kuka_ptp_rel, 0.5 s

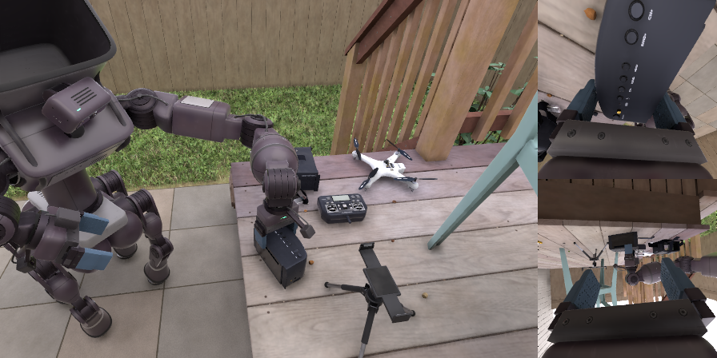R joints 82 73 0 136 -93 77 8, 651 -160 973, 41 65 -64, -88 47 -8, 94. L joints 119 59 -54 83 81 -101 26, 854 171 836, 0 -1 -100, -39 -92 1, 83. Torso joints 12. Camera 1159 -308 1483, -44 64 -63, 81 59 2

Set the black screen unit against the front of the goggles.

R: PTP_REL {A1 0.02, A2 -0.05, A3 -0.12, A4 -0.07, A5 -0.07, A6 -0.01, A7 -0.04}
L: PTP_REL {A1 10.49, A2 3.81, A3 -4.43, A4 -1.07, A5 7.54, A6 -3.60, A7 -3.76}
L: GRIP(72.9)
